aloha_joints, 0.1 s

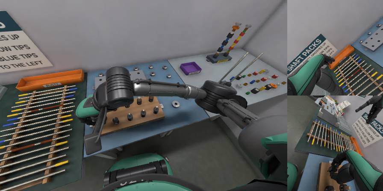R joints 69 22 -70 129 53 -79 25, 315 111 80, 1 1 -100, 32 95 2, 15, tips 15 31 124, 24 62 125, 6 62 125, -10 43 56, -22 42 51. L joints 18 66 36 127 75 -104 22, 408 386 247, 0 0 -100, -100 0 0, 96, tips 15 12 123, 21 -106 124, 4 -106 125, -13 -107 122, -28 -104 102. Torso joints 185. Camera 165 -15 420, 57 -14 -81, -18 -98 4
[0.310, 1.157, 0.621, 2.220, 1.311, -1.816, 0.390, 1.00, 0.015, 0.012, 0.123, 0.021, -0.106, 0.124, 0.004, -0.106, 0.125, -0.013, -0.107, 0.122, -0.028, -0.104, 0.102, 1.203, 0.376, -1.226, 2.253, 0.926, -1.373, 0.429, 0.16, 0.015, 0.031, 0.124, 0.024, 0.062, 0.125, 0.006, 0.062, 0.125, -0.010, 0.043, 0.056, -0.022, 0.042, 0.051, 0.185]

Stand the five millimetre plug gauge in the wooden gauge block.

[0.309, 1.156, 0.622, 2.220, 1.311, -1.816, 0.389, 1.00, 0.015, 0.012, 0.123, 0.021, -0.106, 0.124, 0.004, -0.106, 0.125, -0.013, -0.107, 0.122, -0.028, -0.104, 0.102, 1.211, 0.363, -1.250, 2.247, 0.896, -1.387, 0.433, 0.00, 0.016, 0.041, 0.122, 0.023, 0.056, 0.124, 0.006, 0.057, 0.123, -0.010, 0.044, 0.055, -0.022, 0.042, 0.051, 0.185]
